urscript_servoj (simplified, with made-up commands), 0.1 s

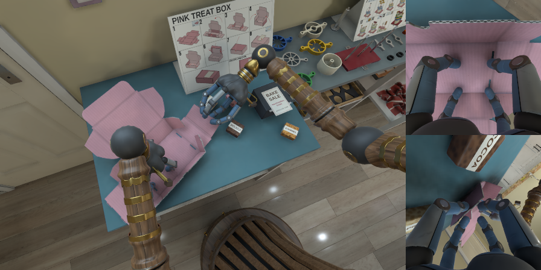R joints 69 25 -64 83 83 -93 -87, 620 -230 72, 7 87 -48, 3 48 88, 36, tips 0 -28 179, 28 0 178, 0 28 178, -27 0 179. L joints 15 22 -45 93 16 -107 -9, 626 54 20, 1 0 -100, -74 67 0, 92, tips 0 56 179, 54 2 178, -1 -56 178, -57 0 179. Torso joints 461. Base. Camera 388 53 763, 26 -28 -93, -71 -71 2
right: servoj([1.2000, 0.4336, -1.1139, 1.4417, 1.4542, -1.6231, -1.5267])
right: rq_move(208)
right: set_thumb([0.000, -0.028, 0.179])
right: set_index([0.028, 0.000, 0.178])
right: set_middle([0.000, 0.028, 0.178])
right: set_ring([-0.027, 0.000, 0.179])
left: servoj([0.2626, 0.3823, -0.7821, 1.6165, 0.2716, -1.8757, -0.1637])
left: rq_move(135)
left: set_thumb([0.000, 0.056, 0.179])
left: set_index([0.054, 0.002, 0.178])
left: set_middle([-0.001, -0.056, 0.178])
left: set_ring([-0.057, 0.000, 0.179])
set_torso([0.461])
set_base([0.000, 0.000, 0.0000])

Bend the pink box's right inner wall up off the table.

right: servoj([1.1891, 0.4003, -1.0682, 1.3948, 1.5568, -1.6280, -1.5654])
right: rq_move(209)
right: set_thumb([0.000, -0.027, 0.179])
right: set_middle([0.000, 0.028, 0.179])
left: servoj([0.2645, 0.3708, -0.7840, 1.5985, 0.2691, -1.8513, -0.1650])
left: rq_move(137)
left: set_thumb([0.000, 0.055, 0.179])
left: set_index([0.053, 0.000, 0.178])
left: set_middle([0.000, -0.055, 0.179])
left: set_ring([-0.055, 0.000, 0.179])
set_torso([0.460])
set_base([0.000, 0.000, -0.0004])
